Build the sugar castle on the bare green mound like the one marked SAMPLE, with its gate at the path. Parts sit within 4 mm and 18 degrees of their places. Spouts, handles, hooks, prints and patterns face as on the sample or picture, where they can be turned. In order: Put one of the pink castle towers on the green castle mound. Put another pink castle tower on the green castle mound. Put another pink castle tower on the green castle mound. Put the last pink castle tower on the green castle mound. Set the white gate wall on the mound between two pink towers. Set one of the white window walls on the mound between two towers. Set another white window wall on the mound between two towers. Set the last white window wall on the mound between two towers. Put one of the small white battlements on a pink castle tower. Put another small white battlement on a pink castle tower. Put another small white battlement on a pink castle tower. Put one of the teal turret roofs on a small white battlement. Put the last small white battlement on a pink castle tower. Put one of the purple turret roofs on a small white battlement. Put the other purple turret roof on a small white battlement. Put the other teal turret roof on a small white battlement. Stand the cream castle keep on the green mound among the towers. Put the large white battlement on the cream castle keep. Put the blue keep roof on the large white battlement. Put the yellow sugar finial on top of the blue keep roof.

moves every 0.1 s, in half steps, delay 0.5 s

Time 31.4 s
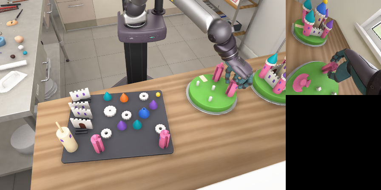C549 R588647386501600499588499453041t515519624i523575626m506575625r490539559l478541551e504565456

R496474502
R496450500500504500500r500501501
R492428499500508500500r500501501l501500501
R473420490500514500500
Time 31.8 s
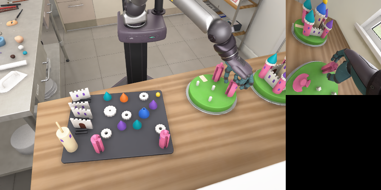C549 R588647386501600499588499453046t515516624i524577625m506577625r490539563l479539557e504565456

R440426474500524500500
R407444459500532500500
R382466450500538500500
R374484445500540500500
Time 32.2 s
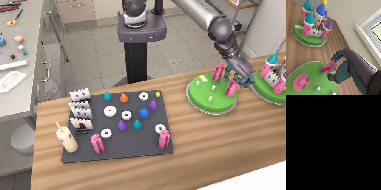C549 R588643386501600499588499452046t515516624i524577625m506577625r490540565l478539559e504563458

R370496443500542500500
R367502441500542500500
R368506443500542500500
R368504443500542500500
